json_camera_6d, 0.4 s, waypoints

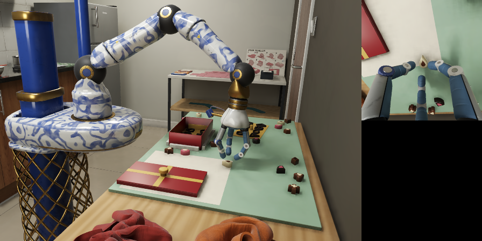R 157 106 937, -11 97 21, 88 0 47, 31, tips 0 -24 147, 21 12 146, -21 12 147. Base. Camera 424, 2 -96 -29
{"arm": {"position": [0.157, 0.106, 0.937], "rotation": [-0.454, -0.242, 0.857, 0.884, 0.000, 0.468], "gripper": 0.031, "thumb": [0.000, -0.024, 0.147], "index": [0.021, 0.012, 0.146], "middle": [-0.021, 0.012, 0.147]}, "base": [0.000, 0.000, 0.000]}

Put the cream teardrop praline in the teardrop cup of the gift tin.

{"arm": {"position": [0.154, 0.130, 0.946], "rotation": [-0.442, -0.236, 0.865, 0.890, 0.007, 0.457], "gripper": 0.031, "thumb": [0.000, -0.023, 0.147], "index": [0.020, 0.011, 0.146], "middle": [-0.021, 0.011, 0.146]}, "base": [0.000, 0.000, 0.000]}
